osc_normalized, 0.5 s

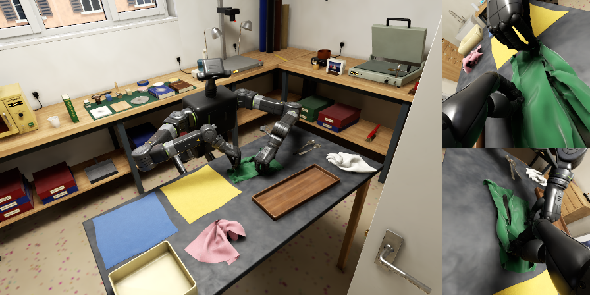R 406 -133 44, -1 0 -100, 58 81 -1, 0, tips 13 48 124, 22 51 126, 4 48 126, -13 47 122, -28 49 109. L 510 -39 14, 0 -1 -100, 0 100 -1, 0, tips 16 -48 122, 24 -51 124, 7 -49 124, -10 -43 56, -22 -42 51. Base. Camera 1252 -754 823, -70 46 -54, 59 80 -8

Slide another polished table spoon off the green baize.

[-0.071, -0.025, -0.003, 0.000, 0.000, 0.000, 1.00, 0.000, 0.000, 0.000, 0.000, 0.000, 0.000, 0.000, 0.000, 0.000, 0.000, 0.000, 0.000, 0.000, 0.000, 0.000, 0.000, 0.000, 0.000, 0.000, 0.000, 0.000, 1.00, 0.000, 0.000, 0.000, 0.000, 0.000, 0.000, 0.000, 0.000, 0.000, 0.000, 0.000, 0.000, 0.000, 0.000, 0.000, 0.000, 0.000, 0.000]
